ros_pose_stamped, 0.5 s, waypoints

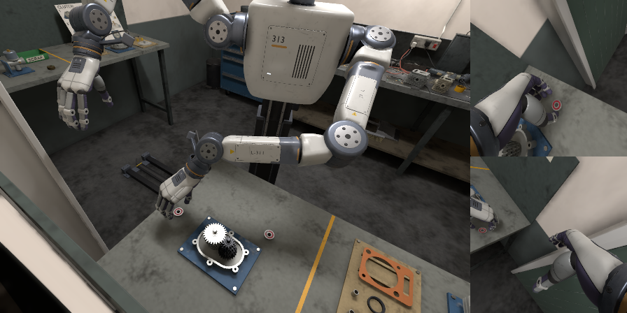R 389 -489 270, 0 0 -100, 100 0 0, 96, tips 15 -12 123, 21 106 124, 4 106 125, -13 107 122, -28 104 102. L 465 -260 45, 0 0 -100, -62 78 0, 42, tips 15 -19 124, 21 -75 126, 3 -75 126, -13 -75 122, -28 -78 109. Base. Camera 843 -54 607, -74 -9 -66, -18 98 7
right_pose: {position: {x: 0.3890, y: -0.4891, z: 0.2705}, orientation: {x: 0.707, y: 0.707, z: 0.000, w: 0.000}}
right_gripper: {position: 0.0960}
right_thumb: {thumb_x: 0.0149, thumb_y: -0.0120, thumb_z: 0.1231}
right_index: {index_x: 0.0211, index_y: 0.1056, index_z: 0.1242}
right_middle: {middle_x: 0.0039, middle_y: 0.1063, middle_z: 0.1253}
right_ring: {ring_x: -0.0126, ring_y: 0.1067, ring_z: 0.1216}
right_little: {little_x: -0.0281, little_y: 0.1044, little_z: 0.1022}
left_pose: {position: {x: 0.4650, y: -0.2600, z: 0.0453}, orientation: {x: 0.328, y: -0.945, z: -0.001, w: 0.000}}
left_gripper: {position: 0.0416}
left_thumb: {thumb_x: 0.0148, thumb_y: -0.0185, thumb_z: 0.1241}
left_index: {index_x: 0.0212, index_y: -0.0748, index_z: 0.1256}
left_middle: {middle_x: 0.0035, middle_y: -0.0754, middle_z: 0.1256}
left_ring: {ring_x: -0.0130, ring_y: -0.0749, ring_z: 0.1216}
left_little: {little_x: -0.0280, little_y: -0.0775, little_z: 0.1094}
base: {forward: 0.0000, left: 0.0000, turn_left: 0.000}

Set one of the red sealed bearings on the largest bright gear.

right_pose: {position: {x: 0.3892, y: -0.4889, z: 0.2705}, orientation: {x: 0.707, y: 0.707, z: 0.000, w: 0.000}}
left_pose: {position: {x: 0.4654, y: -0.2590, z: 0.0122}, orientation: {x: 0.330, y: -0.944, z: 0.001, w: 0.000}}
left_gripper: {position: 0.0351}
left_thumb: {thumb_x: 0.0146, thumb_y: -0.0211, thumb_z: 0.1244}
left_index: {index_x: 0.0212, index_y: -0.0718, index_z: 0.1256}
left_middle: {middle_x: 0.0041, middle_y: -0.0729, middle_z: 0.1256}
left_ring: {ring_x: -0.0120, ring_y: -0.0729, ring_z: 0.1216}
left_little: {little_x: -0.0270, little_y: -0.0745, little_z: 0.1094}
